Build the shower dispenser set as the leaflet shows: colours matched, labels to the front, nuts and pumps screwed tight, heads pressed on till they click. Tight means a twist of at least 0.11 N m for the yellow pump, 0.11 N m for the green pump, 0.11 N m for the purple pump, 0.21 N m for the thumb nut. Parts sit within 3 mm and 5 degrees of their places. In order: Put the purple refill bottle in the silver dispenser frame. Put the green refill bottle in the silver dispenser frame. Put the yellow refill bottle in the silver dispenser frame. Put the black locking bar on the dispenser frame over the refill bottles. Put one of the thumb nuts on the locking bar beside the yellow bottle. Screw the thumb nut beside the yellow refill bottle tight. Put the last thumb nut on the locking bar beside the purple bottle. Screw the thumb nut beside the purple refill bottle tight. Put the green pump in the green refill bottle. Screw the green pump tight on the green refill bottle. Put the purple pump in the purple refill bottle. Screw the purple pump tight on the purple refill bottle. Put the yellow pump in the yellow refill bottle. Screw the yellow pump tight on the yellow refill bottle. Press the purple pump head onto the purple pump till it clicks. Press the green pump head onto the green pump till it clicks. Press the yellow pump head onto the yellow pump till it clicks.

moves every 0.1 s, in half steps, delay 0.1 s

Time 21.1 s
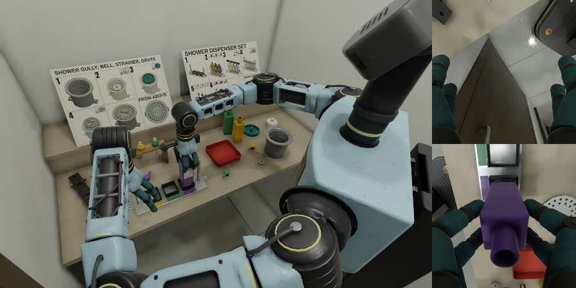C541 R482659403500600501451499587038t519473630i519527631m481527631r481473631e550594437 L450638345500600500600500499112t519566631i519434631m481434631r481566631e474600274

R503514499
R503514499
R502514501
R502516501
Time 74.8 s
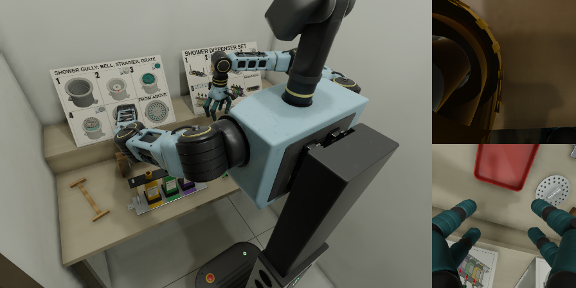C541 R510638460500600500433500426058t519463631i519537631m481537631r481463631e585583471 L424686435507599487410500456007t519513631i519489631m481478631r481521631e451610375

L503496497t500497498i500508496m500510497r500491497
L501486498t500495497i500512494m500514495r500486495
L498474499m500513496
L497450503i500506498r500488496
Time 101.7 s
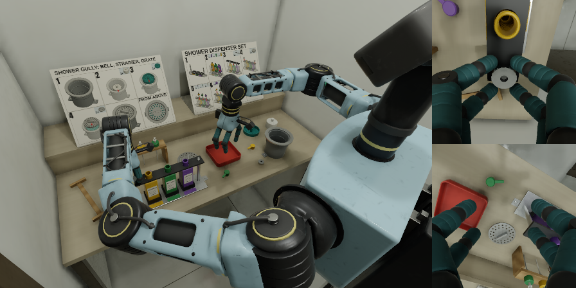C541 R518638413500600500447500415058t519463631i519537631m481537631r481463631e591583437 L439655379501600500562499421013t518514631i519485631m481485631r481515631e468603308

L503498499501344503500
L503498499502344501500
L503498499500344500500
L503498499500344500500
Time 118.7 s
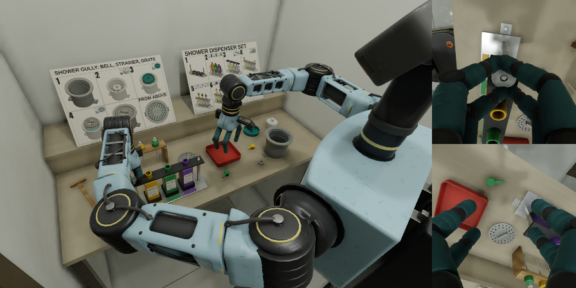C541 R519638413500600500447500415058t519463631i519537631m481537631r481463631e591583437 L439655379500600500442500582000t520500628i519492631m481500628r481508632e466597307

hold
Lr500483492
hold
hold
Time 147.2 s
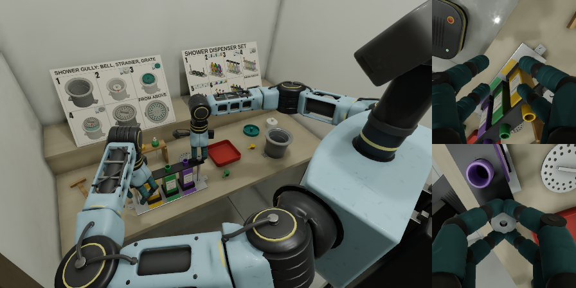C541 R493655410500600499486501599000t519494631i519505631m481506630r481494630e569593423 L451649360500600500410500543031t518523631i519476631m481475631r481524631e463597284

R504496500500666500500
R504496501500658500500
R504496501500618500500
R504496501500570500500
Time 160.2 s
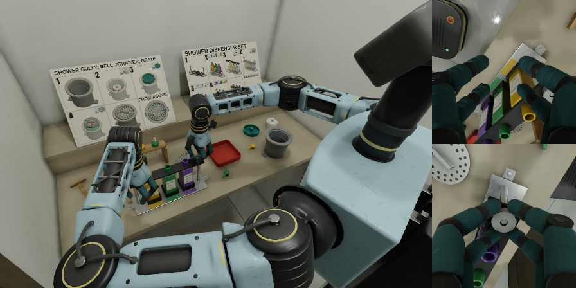C541 R493655410500600500578500437005t519490631i519511631m481511631r481489632e568589423 L451649360500600500410500543031t518523631i519476631m481475631r481524631e463596284

R503498499500508500500t500503500i500495500m500494500
R503498499500548500500t499502499i500497499m500497498r500504498e497496497
R503500499500596500500t499505497i500493496m500492495r500509495
R503500499500634500500t499508496i500489494m500487493r500513493
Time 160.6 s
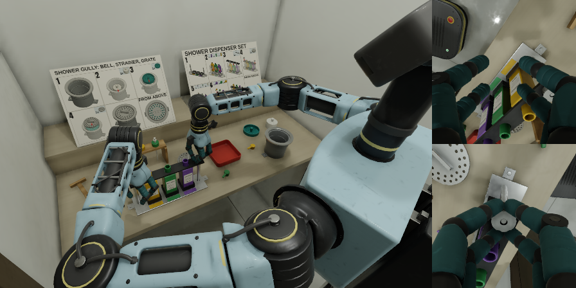C541 R493655410500600500574500433000t519492632i519508632m481508632r481492632e568589423 L451649360500600500410500543031t518523631i519476631m481475631r481524631e463596284

R504498500500654500500t500510496i500487494m500485493r500514493
R504498500500660500500t500509496e499502497
R504498500500664500500m500487494
R504496501500664500500
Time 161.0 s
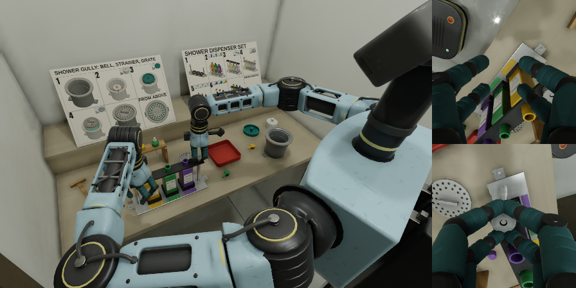C541 R493655410500600500509500400000t519496630i519503630m481506631r481494631e568590423 L451649360500600500410500543031t518523631i519476631m481475631r481524631e463596284

R504496501500664500500
R504496501500664500500e499502497
R504496500502664501500
R504496500502666501500
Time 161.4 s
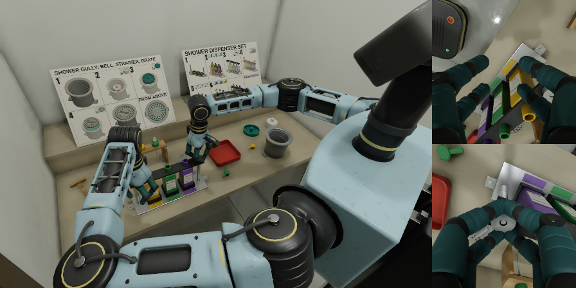C541 R493655410501600500430501429000t519497629i519504630m481505630r481496630e568591423 L451649360500600500410500543031t518523631i519476631m481475631r481524631e463596284

R504496500500666500500
R504496500499666502500e498504499
R504496500499664502500
R504496500500664500500
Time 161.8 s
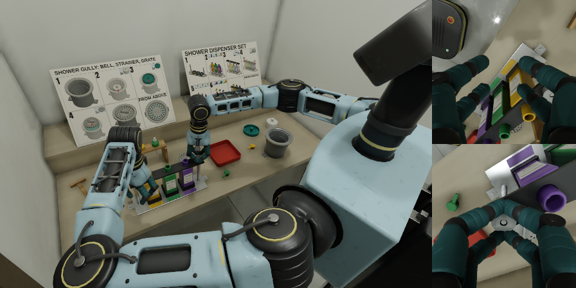C541 R493655410501600500400501509000t519497629i519503630m481504630r481497630e568592423 L451649360500600500410500543031t518523631i519476631m481475631r481524631e463596284

R504496500500664500500
R504496500500664500500e501506498
R505496498502664501500
R505496498502664501500
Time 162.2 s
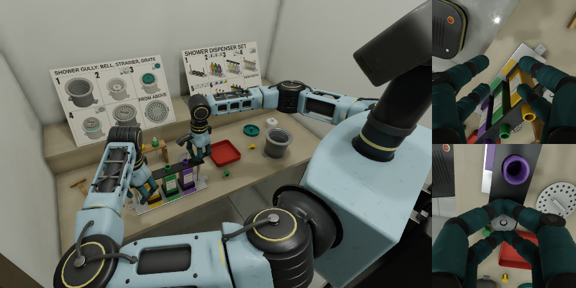C541 R493655410501600499443501582000t520497629i519503630m481504630r481497630e568593423 L451649360500600500410500543031t518523631i519476631m481475631r481524631e463596284

R503496497500658500500e499504497
R503496499500624500500
R503496499500582500500
R504496500500550500500
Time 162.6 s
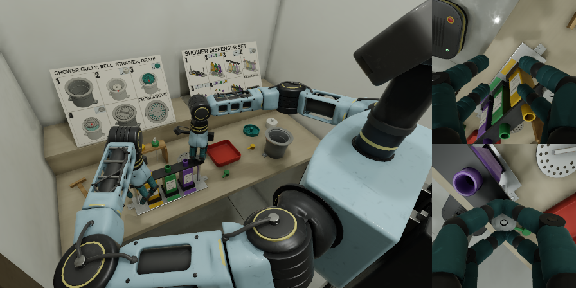C541 R493655410500600499521501598000t519495630i519503630m481506631r481498630e569594423 L451649360500600500410500543031t518523631i519476631m481475631r481524631e463596284

R504496500500532500500
R504496500500526500500
R504496500500524500500
R504496500500524500500
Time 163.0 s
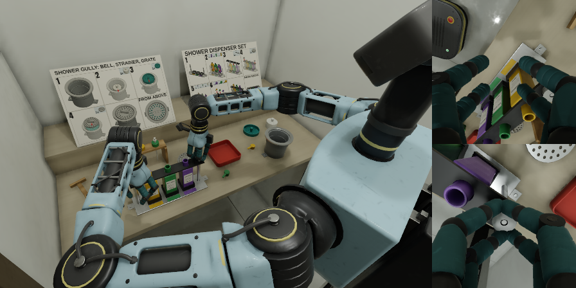C541 R493655410500600499542500591000t519493631i519503630m481507631r481499629e569594423 L451649360500600500410500543031t518523631i519476631m481475631r481524631e463596284

R504498500500524500500
R504498500500524500500
R504498500500524500500
R504498500500524500500
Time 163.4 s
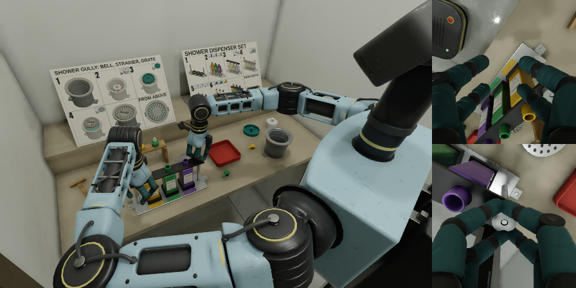C541 R493655410500600499554500584000t519492631i519503630m481509632r481500629e569594423 L451649360500600500410500543031t518523631i519476631m481475631r481524631e463596284

R503498499500524500500
R503498499500536500500
R503498499502548501500
R503498499502560501500e496496499
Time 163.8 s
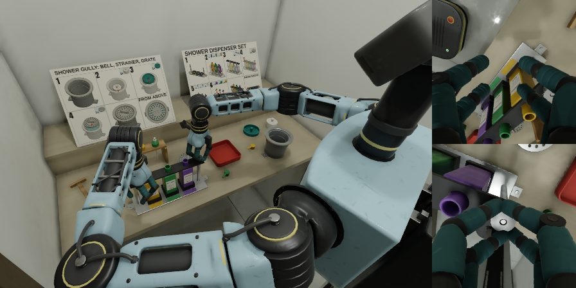C541 R493655410500600499563500578000t519493631i519504630m481510632r481499629e569595422 L451649360500600500410500543031t518523631i519476631m481475631r481524631e463596284

R503496499500562500500i500493496
R503498499500546500500
R503498499500528500500
R503498499500494500500
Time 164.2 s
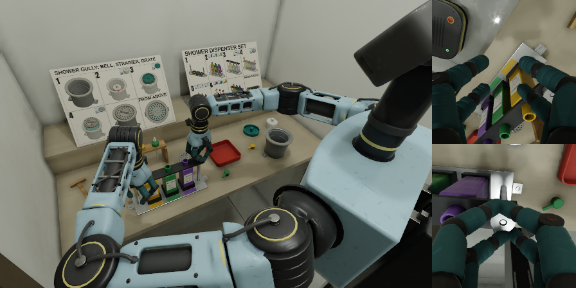C541 R493655410500600500584500555000t519492631i519501629m481510632r481500628e569594423 L451649360500600500410500543031t518523631i519476631m481475631r481524631e463596284

hold
hold
hold
hold
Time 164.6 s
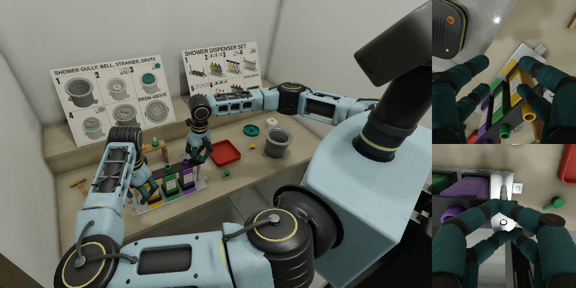C541 R493655410500600500583500556000t519491631i519502629m481510632r481500628e569594423 L451649360500600500410500543031t518523631i519476631m481475631r481524631e463596284

Ri500493497r500506497
R504496500500498500500t499504497i500501499m500492495r500499499
R503498499500482500500t499492499i500514501m500505498r500485502
R503498497499466502500t499485500i500521502m500513499r500477502
R505498498499452502500i500523503m500513500r500475503
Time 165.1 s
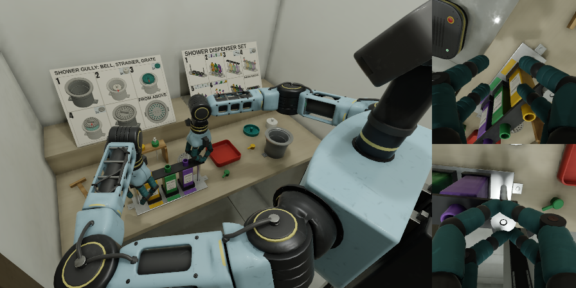C541 R493655410500600500581500559000t519490631i519503628m481511631r481498628e569594423 L451649360500600500410500543031t518523631i519476631m481475631r481524631e463596284

R508498497500444500500i500521502r500478502
R510500497500442500500i500509501r500491501
R512500496500440500500i500502500r500499500
R514500497500440500500i500498500
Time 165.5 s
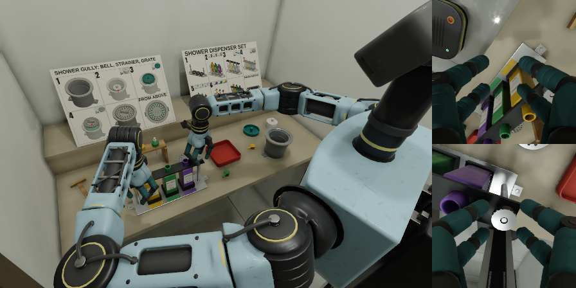C541 R494655409500600500562500579034t518477631i519526631m481523631r481473631e569594423 L451649360500600500410500543031t518523631i519476631m481475631r481524631e463596284

R518498498500440500500
R522498500500440500500e515494512
R525498501500442500500i500499500e516492515
R522498500500458500500
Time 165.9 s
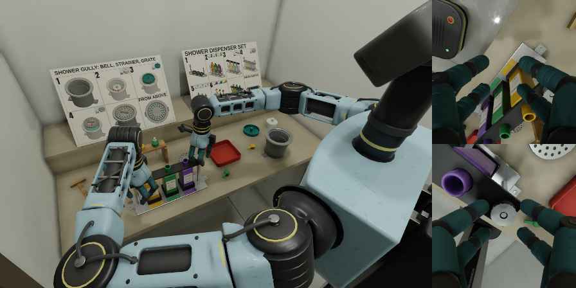C541 R495655409500600500537500593032t518476631i519525631m481524631r481475631e571594424 L451649360500600500410500543031t518523631i519476631m481475631r481524631e463596284

hold
R507500499500490500500
hold
hold
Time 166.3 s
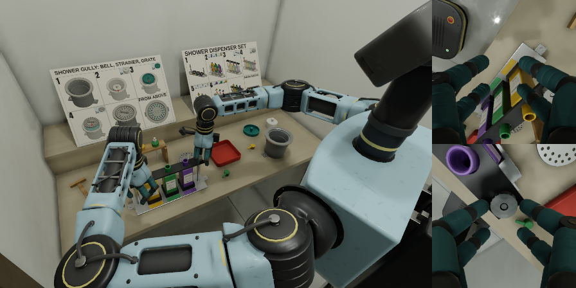C541 R498655409500600500516500599032t518476631i519524631m481524631r481475631e572593426 L451649360500600500410500543031t518523631i519476631m481475631r481524631e463596284

hold
R504498501t500507500i500494500m500493500r500506500
R504496501t500513500i500488500m500487500r500512500
Ri500488500m500488500r500512500
Rt500500499i500501500m500494500r500505500
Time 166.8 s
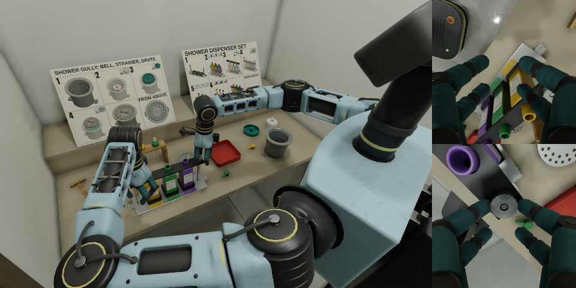C541 R498655409500600500516500599024t518481632i519521631m481519631r481480631e572593426 L451649360500600500410500543031t518523631i519476631m481475631r481524631e463596284

Ri500501499m500497500r500505500
Rt500517493i500478491m500483492r500516493
Rt500529487i500462480m500468480r500531481
R504498500500502500500t500537479i500452466m500460467r500539468
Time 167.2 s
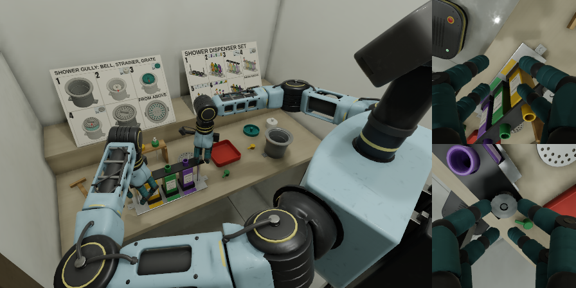C541 R498655409500600500516500599023t518481631i519520631m481510631r481489630e572593426 L451649360500600500410500543031t518523631i519476631m481475631r481524631e463596284

R503498499500518500500m500466471r500534472
R501498496499534502500
R502498494499550502500
R500498494499556502500
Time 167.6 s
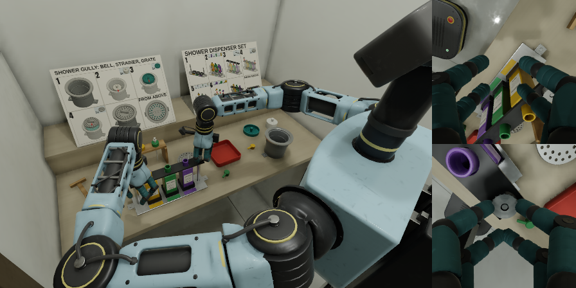C541 R497655409500600500522500598020t517483631i519519631m481504628r481495628e572594426 L451649360500600500410500543031t518523631i519476631m481475631r481524631e463596284

R501498492500560500500
R504498501500496500500
hold
hold
